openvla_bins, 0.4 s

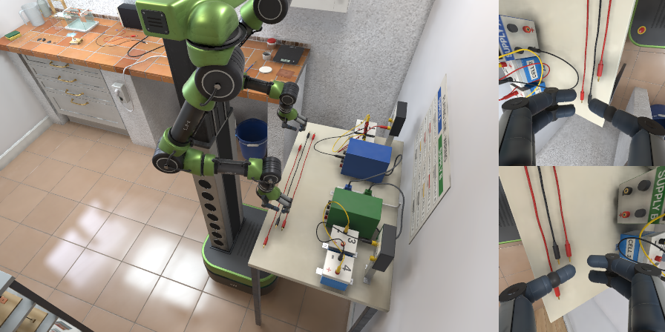R 129 176 1274, 50 68 54, 80 -11 -59, 15, tips 0 -17 129, 12 15 131, -12 15 130. L 237 -172 1538, 55 57 61, -77 8 63, 15, tips 0 17 129, 12 -15 130, -12 -15 130. Base. Camera 1180, -4 -65 -76

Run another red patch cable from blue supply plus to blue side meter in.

128 133 133 131 120 135 31 128 128 128 128 128 128 128 128 128 142 137 135 134 117 138 31 128 128 128 128 128 128 128 128 128 128 128 128
